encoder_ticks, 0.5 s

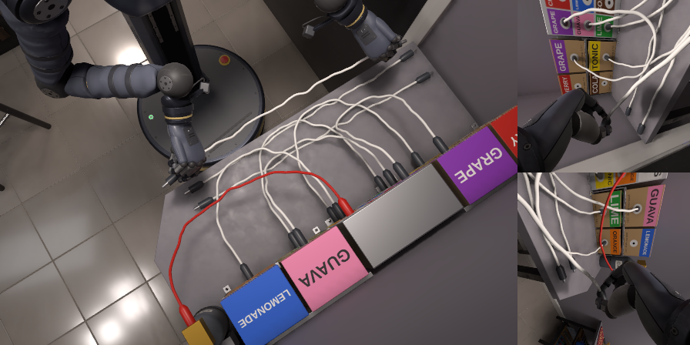R joints -11 18 -34 131 -46 -93 6, 370 -246 130, 8 -72 -69, 100 9 1, 5, tips 14 33 123, 16 60 124, 6 45 62, -10 43 55, -22 42 51. L joints -9 26 -11 126 -19 -71 -11, 457 341 141, 24 70 -67, -95 32 -1, 4, tips 13 -33 125, 16 -60 126, 7 -44 64, -10 -42 57, -21 -41 52. Torso joints 841. Camera 637 -229 1117, -15 13 -98, 64 76 0
1928,2252,1658,3539,1519,990,2120,5,14,33,123,16,60,124,6,45,62,-10,43,55,-22,42,51,1948,2345,1921,3485,1831,1237,1927,4,13,-33,125,16,-60,126,7,-44,64,-10,-42,57,-21,-41,52,841

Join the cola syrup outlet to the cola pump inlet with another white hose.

2096,2159,1566,3466,1594,987,1941,0,15,44,119,18,50,120,6,44,63,-10,44,55,-22,42,51,2175,2420,1896,3399,2061,1199,1741,0,16,-53,119,19,-41,119,7,-45,62,-11,-42,56,-21,-41,52,841
